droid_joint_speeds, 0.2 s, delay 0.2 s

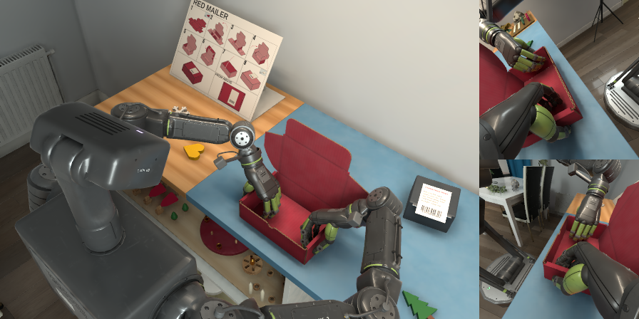R joints 65 31 -67 63 112 -93 -52, 461 -146 905, -49 0 -87, 0 100 0, 11, tips 14 35 123, 21 60 124, 4 62 124, -12 63 121, -28 63 109. L joints 74 29 -86 82 104 -64 -43, 471 51 882, -13 9 -99, 0 100 9, 49, tips 15 -14 125, 21 -77 125, 4 -80 125, -12 -73 121, -28 -75 109. Torso joints 437. Base. Camera -141 -454 1893, 51 47 -72, 68 -74 0

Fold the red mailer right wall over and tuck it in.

[-0.03, -0.02, -0.03, 0.00, -0.09, 0.06, -0.01, 1.00, 0.000, 0.000, 0.000, 0.000, 0.000, 0.000, 0.000, 0.000, 0.000, 0.000, 0.000, 0.000, 0.000, 0.000, 0.000, 0.00, -0.01, 0.00, -0.02, 0.01, 0.00, -0.01, 0.51, 0.000, 0.000, 0.000, 0.000, 0.000, 0.000, 0.000, 0.000, 0.000, 0.000, 0.000, 0.000, 0.000, 0.000, 0.000, 0.000, 0.000, 0.000, 0.00]
